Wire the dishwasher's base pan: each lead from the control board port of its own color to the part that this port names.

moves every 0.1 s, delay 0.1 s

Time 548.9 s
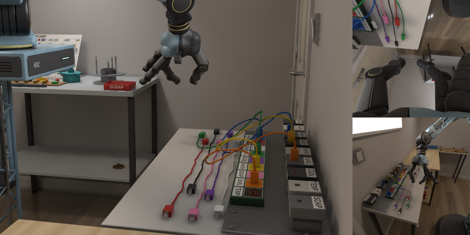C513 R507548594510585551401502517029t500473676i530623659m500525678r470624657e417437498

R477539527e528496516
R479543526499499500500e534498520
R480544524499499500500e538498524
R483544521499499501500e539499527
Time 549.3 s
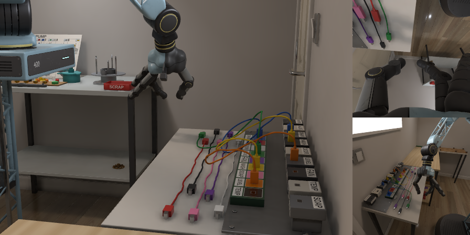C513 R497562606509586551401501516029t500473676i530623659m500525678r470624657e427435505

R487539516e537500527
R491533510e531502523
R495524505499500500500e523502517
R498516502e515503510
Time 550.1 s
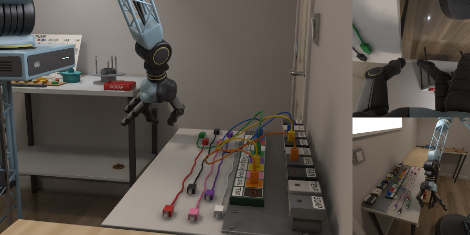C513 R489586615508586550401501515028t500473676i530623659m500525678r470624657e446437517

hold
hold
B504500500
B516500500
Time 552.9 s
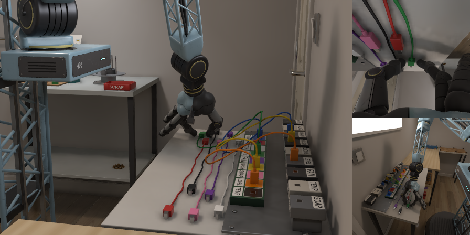C513 R521593606516585551404501529028t500473676i530623659m500525678r470624657e484436518

hold
hold
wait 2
Rt500502501i500502498m500496500
Rt500504501m500495500
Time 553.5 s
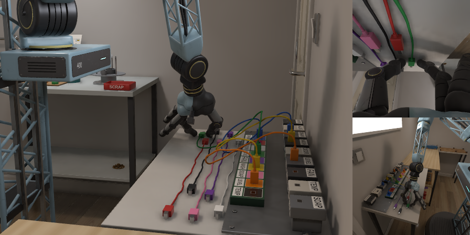C513 R521594606516585551404501529028t500474675i530623659m500525678r470624657e484435518

Rm500494500
Rt500505500m500494500
Rt500506500m500494500
R498503501m500494500
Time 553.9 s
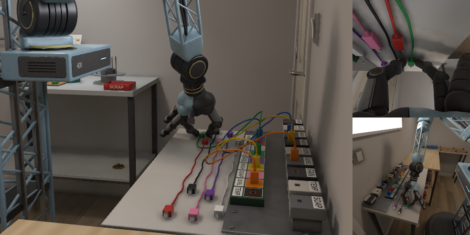C513 R521593606517585550404502529020t500476676i530622660m500519678r470624657e484435519

Rt500506500m500494500
Rt500502499m500498499
Rt500507497i500502498m500492496r500498502
Rt500512495i500498502m500486493r500493506
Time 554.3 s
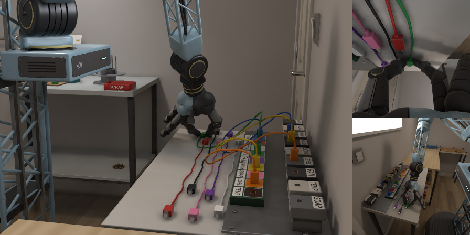C513 R521593606517585550404502529015t500477677i530622660m500515679r470624657e484435519

Rt500516494i500494505m500482492
Rt500514495i500492507r500492506
R498501501i500491507r500492506
R498498501i500493505r500492506
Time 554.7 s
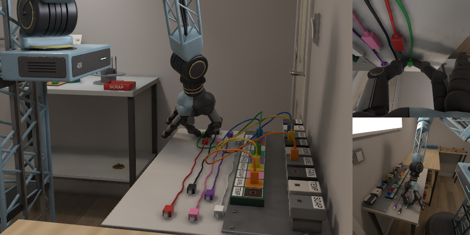C513 R521594606517585550404502529012t500478676i530615665m500514677r470616664e484435519

R501491501499500501500i500495503r500492505
R505480500497500501500t500512496i500497502m500485494r500492505
R510469499493500502500t500508498i500496502m500491497r500492505
R514460497489499503500t500506498i500495503m500493498r500492505
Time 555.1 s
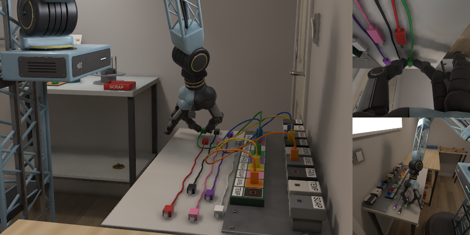C513 R522588606516586548404501529012t500479676i530609670m500514678r470607670e482431520

R520453497486499503500t500507498i500496502m500491497r500492505
R523451497484500504500t500508497i500496502m500489496r500495503e481453542
R527453497482500504500t500510497i500496502m500487495r500497501e488459547
R530458498481499504500t500511496i500496502m500485493r500499500e495469547
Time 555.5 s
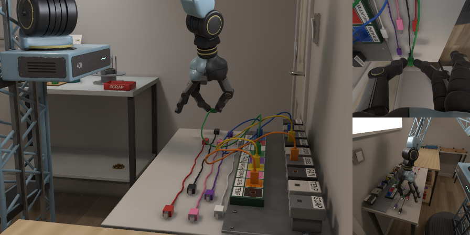C513 R530569604511595529404503528013t500478676i530603673m500515678r470599675e474413533

R534465497481499504500t500512496i500496502m500483493r500499500e504479545
R538472497481500505500t500513495i500496502m500481491r500497501e514490544
R541477497480500505500
R542481497480500504500i500497501m500482492
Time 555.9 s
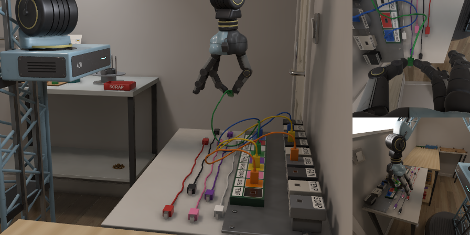C513 R542556603506600507404504527012t500479676i530599675m500514678r470597675e474404550

R539483497480499504500
R535486497479499504500
R529492497479500504500i500498501
R524497496479500504500
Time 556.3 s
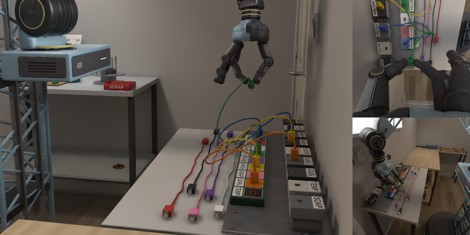C513 R559548601499597476403505524012t500479676i530596676m500514678r470595676e485407565

R520500495479499504500
R518502495479499504500
R517503496479499504500
R517504495479500504500
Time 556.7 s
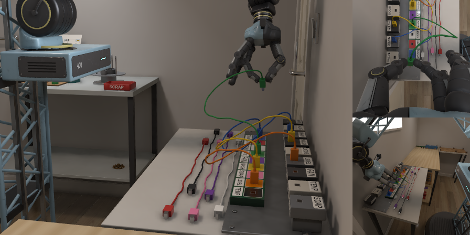C513 R567547599493586450403505522012t500479676i530594677m500514678r470595676e496415579

R519508494480500504500
R521514493481499504500
R524523493481499504500
R526532493482499503500
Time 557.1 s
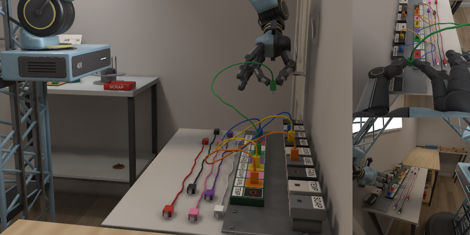C513 R575550596489570429402505521012t500479676i530594677m500514678r470595676e507427592

R526538493485499503500
R521538493489499502500
R514533495493499501500
R507527497496499500500
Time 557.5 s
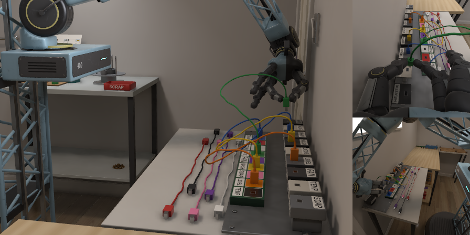C513 R585564593486555418402505520012t500479676i530594677m500514678r470595676e519448603

R503519499
R501512499t500509497m500487495r500499500
R500506499500499500500t500506498m500492497
hold
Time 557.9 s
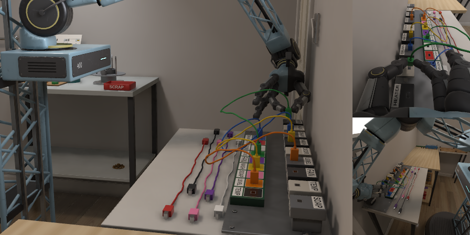C513 R586571593486553416402505519012t500479676i530594677m500514678r470594676e522457605

Rr500501500
Ri500501499
hold
hold
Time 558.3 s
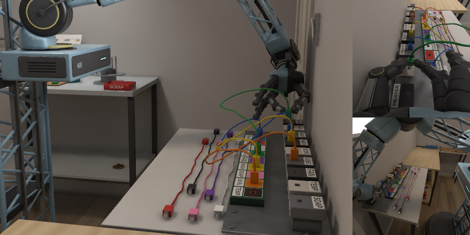C513 R586571593487553416402505519013t500479676i530594676m500515678r470595676e522457605

hold
R501502500499500501500
R501505501499499502500
R502508501499499503500
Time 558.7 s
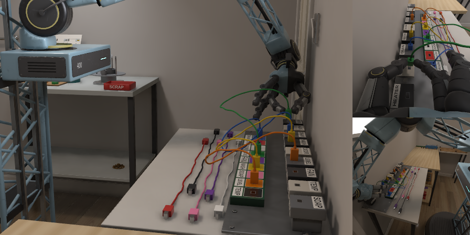C513 R586571593486552416402505519013t500479676i530595676m500515678r470595676e522458605

R501508500499499503500
R501507499499499502500
R500506498499499501500
R500504498
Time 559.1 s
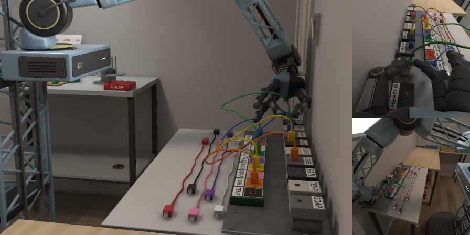C513 R587574593486551415402501517013t500479676i530595676m500515678r470595676e524461607

R500503499
hold
Rm500490496
Rt500508497m500488495
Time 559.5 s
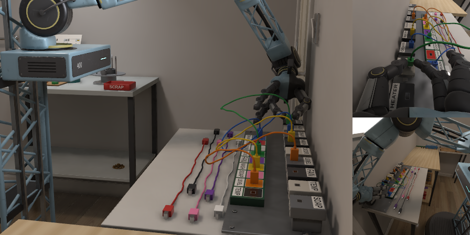C513 R587575593486550415401501517013t500479676i530595676m500515678r470595676e524463607

Rt500509497m500486495
Rt500510496m500484493
Rt500511496i500499500m500483493
Rt500513495m500481492
hold
R500501499r500499500
R500502499
R499502498
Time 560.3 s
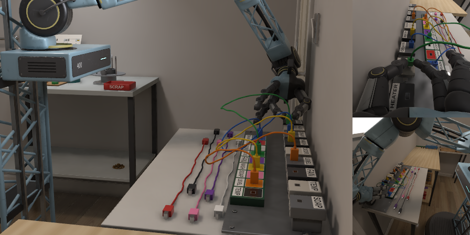C513 R587575592486550415401501517012t500479676i530594676m500515678r470594676e524463607

R499503498
hold
R500502499
hold
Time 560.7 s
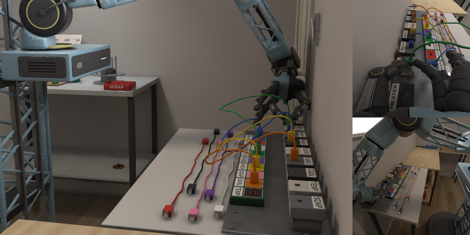C513 R587576592486550415401501517012t500480675i530594676m500515678r470594676e524463607

hold
hold
R501502499t500517493i500501500m500474487r500501500
Rt500518493m500472486
R501503499
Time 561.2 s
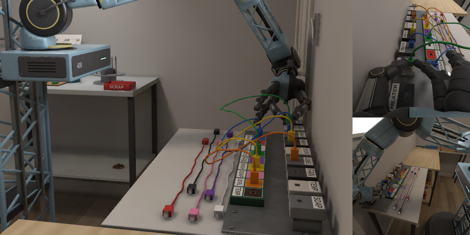C513 R587576592486550415401501517012t500480675i530594676m500515678r470594676e524463607

R501505498m500472486
R501506498
R501505497
hold
